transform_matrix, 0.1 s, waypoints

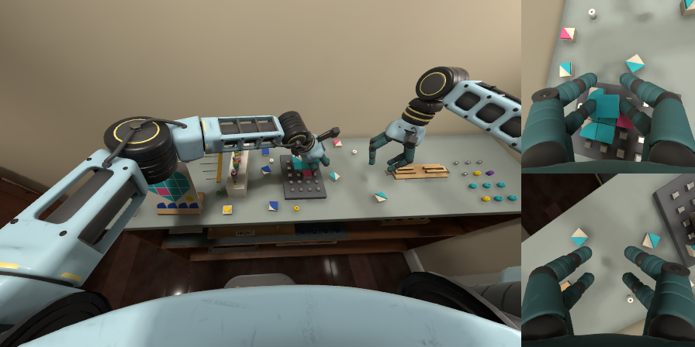R 439 -391 139, -21 13 -97, 52 85 0, 36, tips 19 -26 131, 19 26 131, -19 26 131, -19 -26 131. L 498 -223 99, 24 -57 -78, -97 -15 -19, 25, tips 19 21 131, 19 -20 131, -19 -21 131, -19 21 131. Base. Head -3 56. Camera 125 -6 572, 55 -3 -83, -5 -100 0
right matrix: -0.826 0.522 -0.212 0.439 0.505 0.853 0.132 -0.391 0.250 0.002 -0.968 0.139; gripper: 0.036; thumb: 0.019 -0.026 0.131; index: 0.019 0.026 0.131; middle: -0.019 0.026 0.131; ring: -0.019 -0.026 0.131
left matrix: 0.008 -0.971 0.241 0.498 -0.805 -0.149 -0.574 -0.223 0.593 -0.189 -0.783 0.099; gripper: 0.025; thumb: 0.019 0.021 0.131; index: 0.019 -0.020 0.131; middle: -0.019 -0.021 0.131; ring: -0.019 0.021 0.131
base: 0.000 0.000 0.000
head: -0.050 0.980

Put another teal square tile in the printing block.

right matrix: -0.826 0.522 -0.213 0.439 0.505 0.853 0.132 -0.391 0.250 0.002 -0.968 0.139
left matrix: -0.123 -0.978 0.167 0.496 -0.772 -0.011 -0.635 -0.234 0.623 -0.207 -0.754 0.084; index: 0.019 -0.021 0.131; middle: -0.019 -0.017 0.130; ring: -0.019 0.016 0.129
